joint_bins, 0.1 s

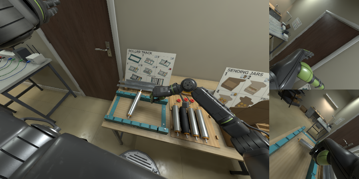R joints 56 26 -61 90 95 -65 -55, 446 26 142, 4 24 -97, -22 95 23, 0, tips 17 51 121, 26 55 126, 5 42 121, -10 41 58, -21 40 53. L joints -7 104 59 143 47 -97 165, 382 344 621, 99 -15 3, -14 -99 -2, 96, tips 15 12 123, 21 -106 124, 4 -106 125, -13 -107 122, -28 -104 102. Torso joints 459. Base. Head 20 48. Camera 96 29 625, 62 22 -75, 34 -94 0

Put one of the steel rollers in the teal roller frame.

127 127 127 131 123 132 132 0 128 123 129 129 131 129 128 132 129 128 128 129 128 128 128 128 128 128 128 128 128 128 255 128 128 128 128 128 128 128 128 128 128 128 128 128 128 128 128 128 128 128 128 128
